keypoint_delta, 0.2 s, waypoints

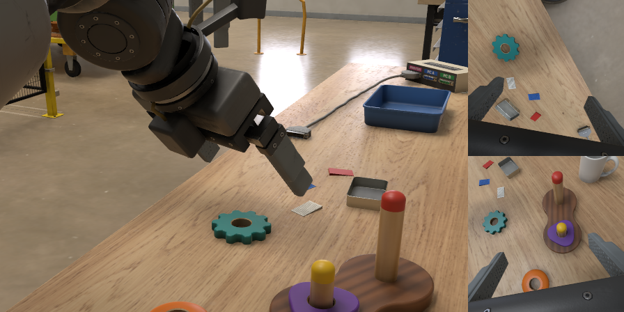R 15 196 510, 45 76 46, 71 0 -70, 110. L -40 128 894, 0 100 0, -35 0 94, 110. Camera 1204, 0 35 94, 100 0 0

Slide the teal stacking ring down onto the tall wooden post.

R495524556519502495498502476 L500500501500500499500500499
